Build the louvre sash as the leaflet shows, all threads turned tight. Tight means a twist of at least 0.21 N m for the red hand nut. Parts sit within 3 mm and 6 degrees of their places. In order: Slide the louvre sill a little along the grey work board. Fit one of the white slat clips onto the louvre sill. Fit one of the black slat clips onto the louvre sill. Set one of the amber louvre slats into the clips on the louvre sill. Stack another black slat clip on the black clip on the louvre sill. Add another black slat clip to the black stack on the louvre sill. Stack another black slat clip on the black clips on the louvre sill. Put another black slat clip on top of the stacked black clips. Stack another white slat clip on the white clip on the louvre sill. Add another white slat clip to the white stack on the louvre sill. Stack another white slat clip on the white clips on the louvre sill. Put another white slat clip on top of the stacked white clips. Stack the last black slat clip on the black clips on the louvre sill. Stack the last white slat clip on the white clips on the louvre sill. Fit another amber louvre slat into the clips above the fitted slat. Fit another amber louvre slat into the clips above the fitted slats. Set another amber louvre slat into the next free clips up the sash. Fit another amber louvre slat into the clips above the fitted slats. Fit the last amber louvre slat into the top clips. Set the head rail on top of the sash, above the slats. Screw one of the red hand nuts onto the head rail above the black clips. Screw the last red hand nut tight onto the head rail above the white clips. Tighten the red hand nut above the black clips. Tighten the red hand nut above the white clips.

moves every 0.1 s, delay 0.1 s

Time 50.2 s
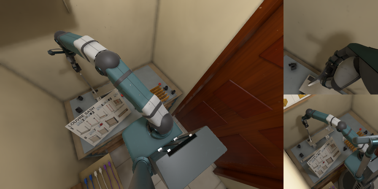C559 R375625382495596472447522582029t515525624i524569625m507569625e467565322

R500513500500499499500
R500513500
R501514501
R501515500
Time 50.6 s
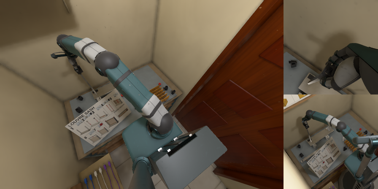C559 R375631382498596472446522581029t516525624i524569625m507568624e466566322

R501517500
R501521500501500502500
R502524500503501504500
R502526500506502509500
